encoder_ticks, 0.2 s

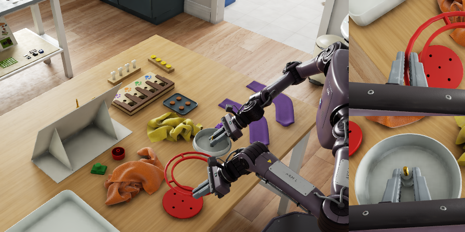R joints 30 39 -60 116 -14 -56 -115, 520 -20 909, 72 31 -63, 39 -92 0, 16. L joints 52 79 -56 123 -59 -43 -48, 532 343 997, 69 17 -70, 25 -97 1, 7. Torso joints 741. Base. Camera 419 1263 2112, 15 -75 -64, -98 -20 0
2385,2497,1366,3372,1893,1413,737,16,2642,2946,1414,3450,1382,1564,1500,7,741,0,0,2048

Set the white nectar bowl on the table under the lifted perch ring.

2386,2501,1295,3329,2006,1459,678,0,2641,2947,1413,3450,1386,1564,1498,0,742,0,0,2048
